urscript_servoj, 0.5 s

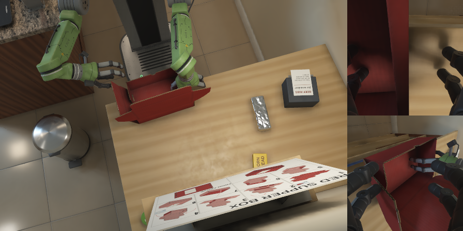R joints 23 -14 77 39 112 -149 -31, 489 -173 158, 4 76 -65, 4 65 76, 69, tips 18 -43 146, 18 43 146, -18 42 146, -18 -45 146. L joints -12 14 41 44 38 -121 -37, 577 104 20, 2 6 -100, 0 100 6, 112, tips 18 58 147, 18 -71 146, -18 -63 146, -18 58 147. Torso joints 768. Base. Camera 1058 0 1253, -30 0 -95, 26 96 -8
servoj([0.3928, -0.2394, 1.3477, 0.6889, 1.9617, -2.6016, -0.5462]) # right
rq_move(115) # right
set_thumb([0.018, -0.043, 0.146]) # right
set_index([0.018, 0.043, 0.146]) # right
set_middle([-0.018, 0.042, 0.146]) # right
set_ring([-0.018, -0.045, 0.146]) # right
servoj([-0.2145, 0.2361, 0.7076, 0.7738, 0.6638, -2.1148, -0.6433]) # left
rq_move(28) # left
set_thumb([0.018, 0.058, 0.147]) # left
set_index([0.018, -0.071, 0.146]) # left
set_middle([-0.018, -0.063, 0.146]) # left
set_ring([-0.018, 0.058, 0.147]) # left
set_torso([0.768])
set_base([0.000, 0.000, 0.0000])

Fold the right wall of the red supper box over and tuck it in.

servoj([0.3120, -0.2401, 1.3953, 0.7329, 1.9346, -2.6111, -0.4373]) # right
rq_move(114) # right
set_thumb([0.019, -0.043, 0.146]) # right
set_middle([-0.018, 0.043, 0.146]) # right
set_ring([-0.018, -0.041, 0.146]) # right
servoj([-0.2328, 0.2593, 0.6664, 0.7501, 0.6111, -2.0962, -0.6460]) # left
rq_move(60) # left
set_index([0.018, -0.063, 0.148]) # left
set_middle([-0.018, -0.055, 0.150]) # left
set_base([0.000, 0.000, -0.0001])
